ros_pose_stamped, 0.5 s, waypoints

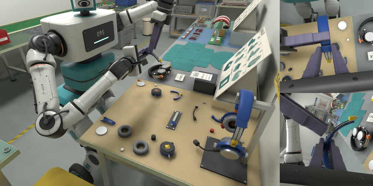R 317 119 251, -11 99 -6, 21 -4 -98, 15. L 353 122 278, -24 -10 -97, -10 99 -8, 27. Base. Camera 746 -636 592, -43 71 -56, 86 52 -1
right_pose: {position: {x: 0.3168, y: 0.1185, z: 0.2508}, orientation: {x: -0.719, y: -0.115, z: -0.032, w: 0.684}}
right_gripper: {position: 0.0149}
left_pose: {position: {x: 0.3533, y: 0.1219, z: 0.2782}, orientation: {x: 0.046, y: -0.990, z: 0.044, w: 0.122}}
left_gripper: {position: 0.0265}
base: {forward: 0.0000, left: 0.0000, turn_left: 0.000}

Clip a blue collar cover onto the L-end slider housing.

right_pose: {position: {x: 0.3168, y: 0.1184, z: 0.2509}, orientation: {x: -0.719, y: -0.115, z: -0.031, w: 0.685}}
right_gripper: {position: 0.0000}
left_pose: {position: {x: 0.3519, y: 0.1216, z: 0.2711}, orientation: {x: 0.050, y: -0.990, z: 0.044, w: 0.124}}
left_gripper: {position: 0.0000}
